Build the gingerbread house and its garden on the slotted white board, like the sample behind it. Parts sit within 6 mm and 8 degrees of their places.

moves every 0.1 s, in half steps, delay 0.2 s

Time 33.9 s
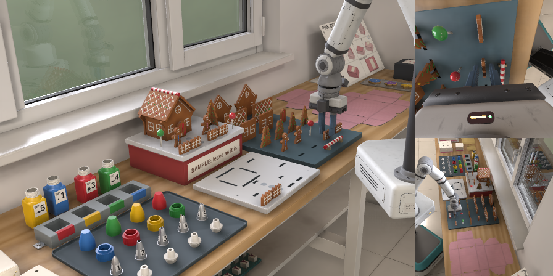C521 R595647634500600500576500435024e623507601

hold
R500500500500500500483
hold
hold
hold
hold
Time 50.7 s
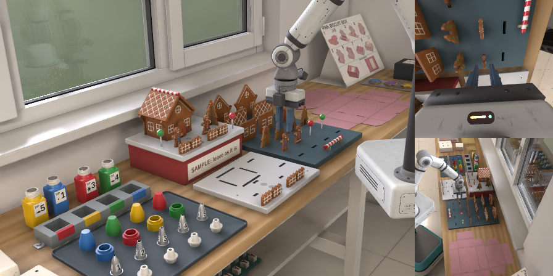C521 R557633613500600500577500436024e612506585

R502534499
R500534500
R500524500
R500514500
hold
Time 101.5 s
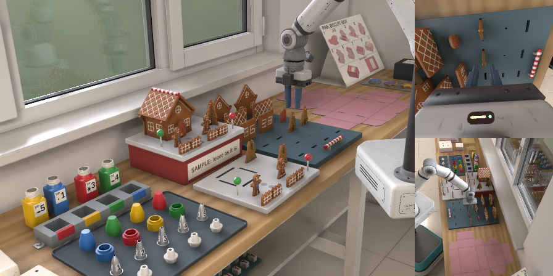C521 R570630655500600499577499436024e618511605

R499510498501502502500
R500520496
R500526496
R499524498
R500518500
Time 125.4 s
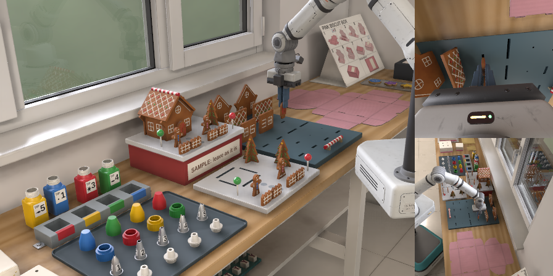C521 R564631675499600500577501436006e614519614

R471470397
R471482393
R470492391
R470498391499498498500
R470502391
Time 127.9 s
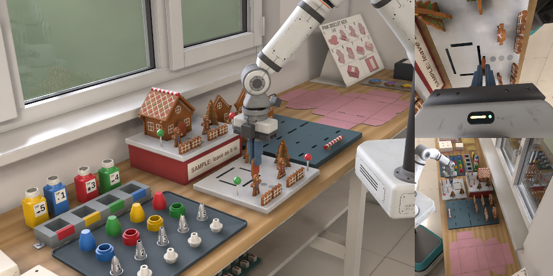C521 R530637560499600500578500437006e596514561

hold
R501504502
R501508502499500498500
R501512502
R500514500
R502516499
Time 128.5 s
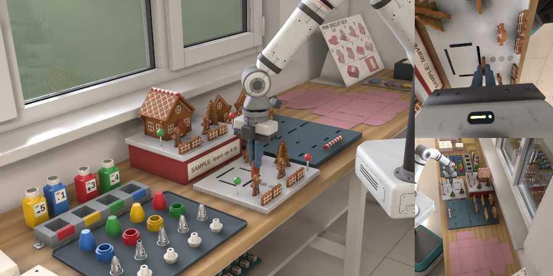C521 R530639560500600499578500437006e595514561

R500516500
R500514500
R501510502
hold
hold
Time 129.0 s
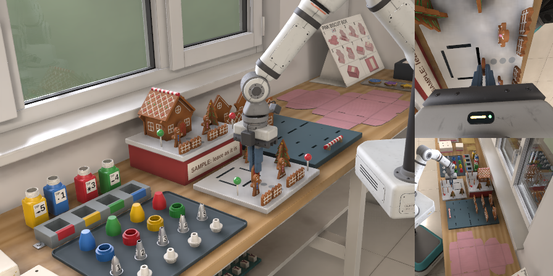C521 R530642560500600499578499437006e593516561

R500502500500500500518
hold
hold
hold
hold
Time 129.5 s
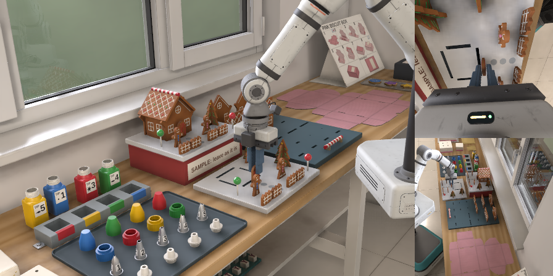C521 R530643560500600499578499437021e593516561

hold
R500490500
R500474500
R503448505
R505424513
R513418532
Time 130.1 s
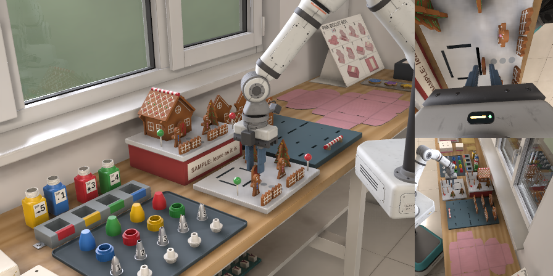C521 R530640560500600499578500437024e596514561

R525426557
R536446581
R541468594502502499500
R542488600
R541500603
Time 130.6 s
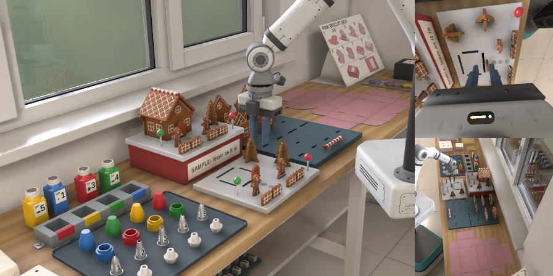C521 R536622573500600499578500437024e609505568

R534504607
R523506608
R507508608
R494508609500502500500
R479508607
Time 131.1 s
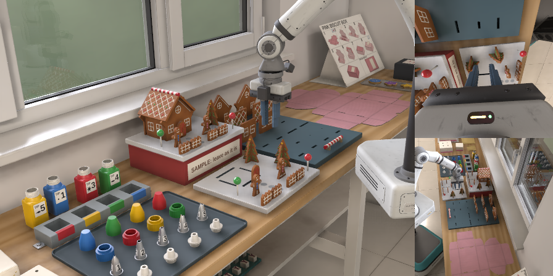C521 R545623599500600499577500437024e611505579

R467508605
R457510597
R455512591
R457516579502502499500
R465520565
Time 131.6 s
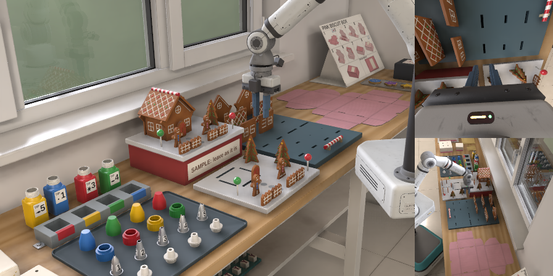C521 R538625625500600499577499436024e603514592

R476524543
R486524524
R493518508
R499510503
hold
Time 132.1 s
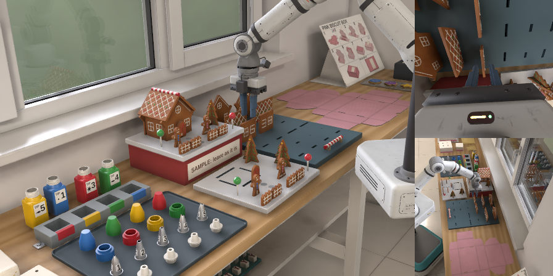C521 R531630638500600499576499435024e597521599

hold
hold
R499512498
R501524497
R501532497
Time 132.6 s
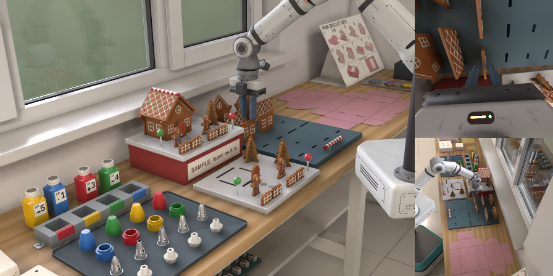C521 R531631638500600500576500435024e597522599

R501530497501500502500
R500522500
R500514500
hold
hold
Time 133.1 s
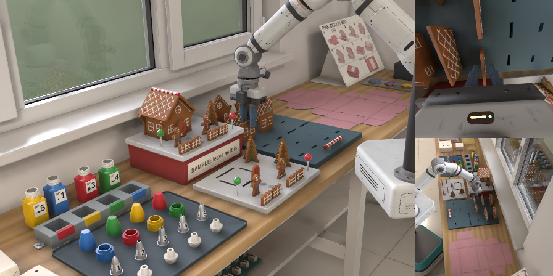C521 R531638638500600500576500435024e595524600

hold
R500500500500500500483
hold
hold
hold
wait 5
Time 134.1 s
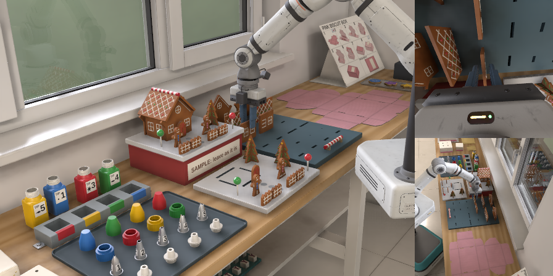C521 R531638638499600500576500435016e594524600

hold
R500496500
R502480499500500500497
R501458497500498500500
R503428489500488500500
R505412477500476500507
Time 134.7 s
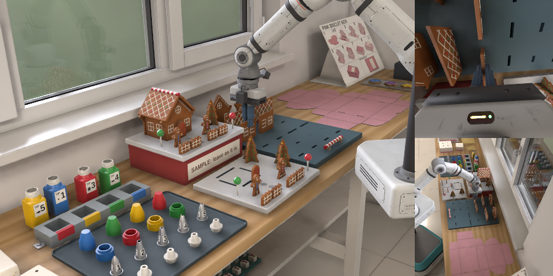C521 R531636638500600500576500435006e596522599

R512412455500466500500
R519430435499462498500
R523454421499460498500
R522474415499460498500
R514486417500460500500
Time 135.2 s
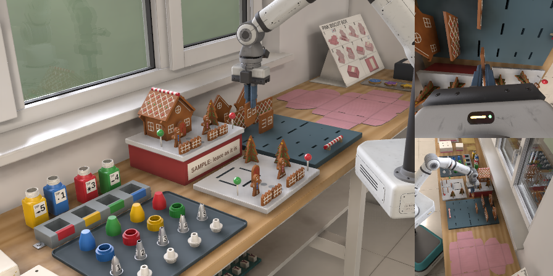C521 R534617628500600500590500456006e605511589

R505490417500460500500
R495492421499460498500
R487492423499460498500
R479492425497460499500
R475492425498460501500
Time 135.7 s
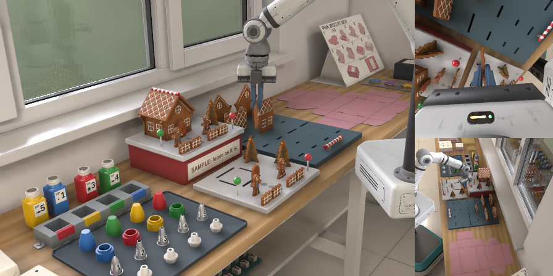C521 R535614607500600500600500490006e609507579

R471494427498460501500
R468494429500460500500
R466494430500460500500
R463496429500460500500
R460500428498460501500
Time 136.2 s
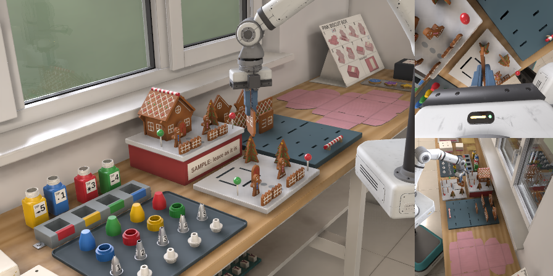C521 R528612588500600500597500526006e606507572

R458506427498460501500
R458516427500460500500
R459528426500460500500
R461550434500462500500
R467566445498464501500
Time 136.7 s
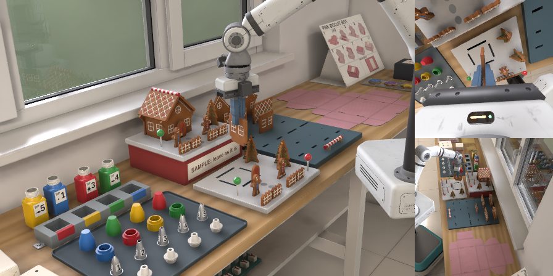C521 R517614570500600500582500558006e597512565

R480574463500470500500
R488568479500476500500
R498552492500486500500
R499536498
R500518500
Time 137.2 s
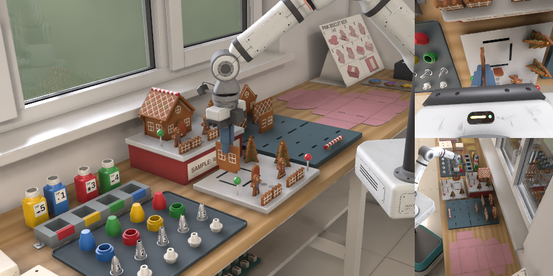C521 R511630560501600500563499578006e587521561

hold
hold
hold
hold
R500502500498500501500
R500506500
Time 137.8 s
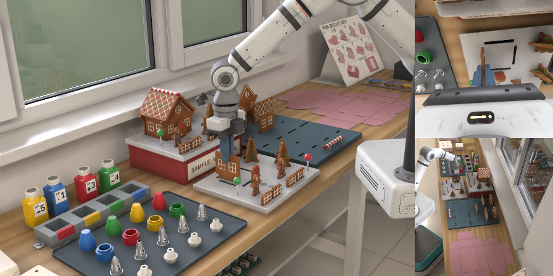C521 R511633560501600500562500578006e586522561

R500510500
R500514500
R500516500
R500516500
R500512500
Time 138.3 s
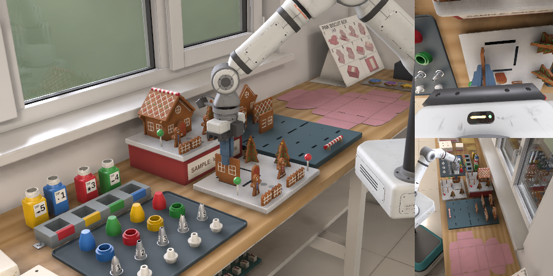C521 R511636559500600499562501578006e585523561

R500510500
hold
hold
hold
R500500500500500500518
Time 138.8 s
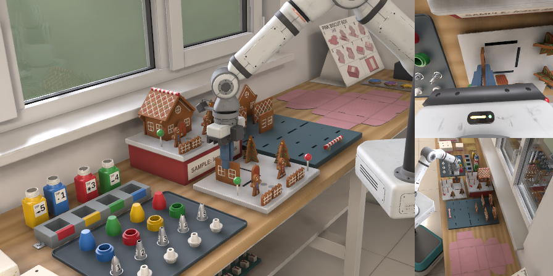C521 R511638559500600499562501578006e584524561

hold
hold
hold
hold
hold
R501488502
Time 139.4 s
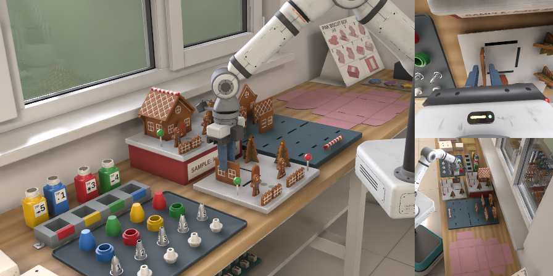C521 R511638559500600499562501578024e584524561

R501468502
R502440504501506502500
R503416510500514500500
R509400525500524500500
R517400548500534500500
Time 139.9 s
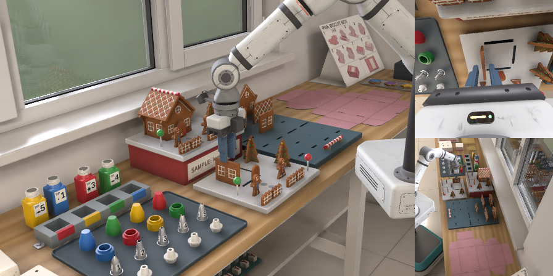C521 R512628560500600499566501575024e589519561

R524416569500538500500
R529440585500540500500
R531464590500540500500
R532480592501542497500
R534494591501542497500
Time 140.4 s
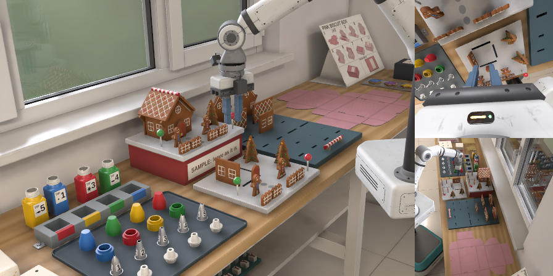C521 R518609577499600499586501550024e601510569

R531502590500542500500
R532508587500540500500
R531512586502540499500
R529518585502542499500
R530520584500542500500
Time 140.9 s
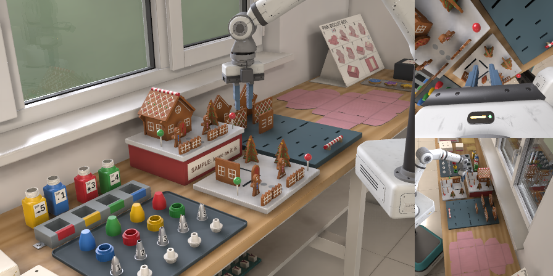C521 R526610600500600499599500516024e605509577

R530522584500540500500
R530524584502540499500
R530524587502542499500
R531524588500542500500
R532526592500540500500
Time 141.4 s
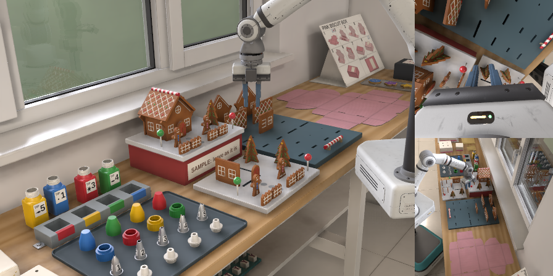C521 R534615621500600499598500479024e606510587

R533530594502540499500
R535532597502540499500
R536536599500538500500
R535536593501534502500
R529534578503526501500
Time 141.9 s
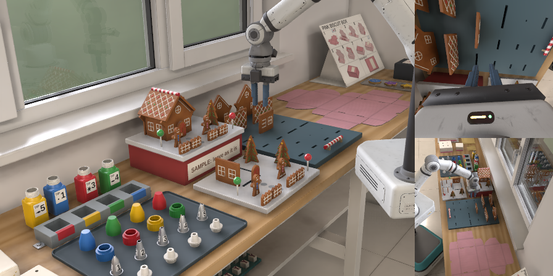C521 R543623645500600499585499447024e606515600

R521530555502516499500
R511526533502508499500
R504520516
R503510505
R501502502500500500500
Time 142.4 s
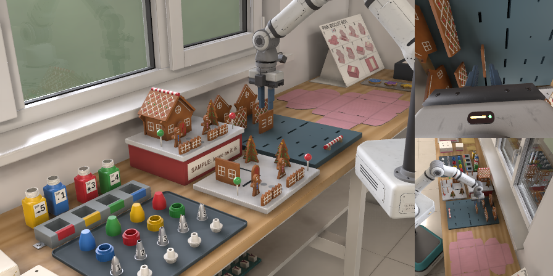C521 R548631658500600500576500436024e605520608

hold
hold
R500512496
R500524496
R499532498
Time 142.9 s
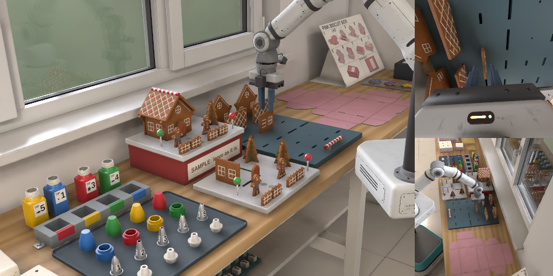C521 R548632658500600500576500435024e605521608

R500530500
R500522500
R499512498
hold
hold
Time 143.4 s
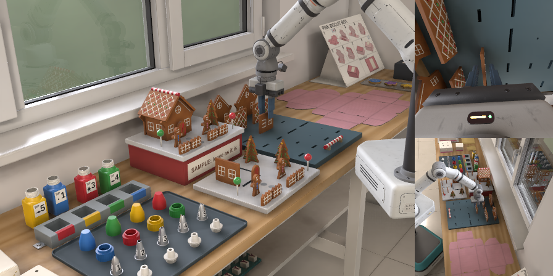C521 R548638658500600500576500435024e603523610

hold
R500500500500500500483
hold
hold
hold
hold
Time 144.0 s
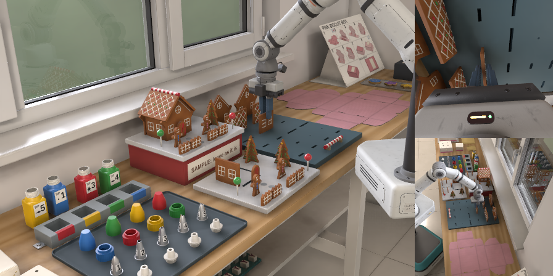C521 R548638658500600500576500436007e603523610

hold
R500488500500500500497
R500470500
R497446490500494500500
R494426473500482500507
R489418451500470500500
R484428434500462500500
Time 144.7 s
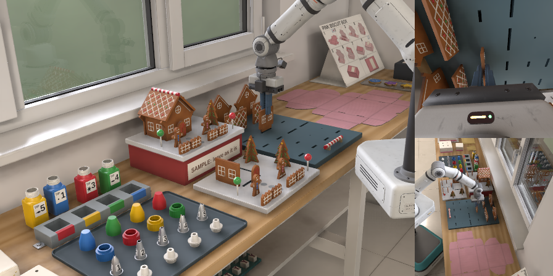C521 R547631656500600500578500438006e606519606

R479444425500460500500
R480458422500460500500
R481466424498460501500
R482474426498460501500
R482478426499460498500
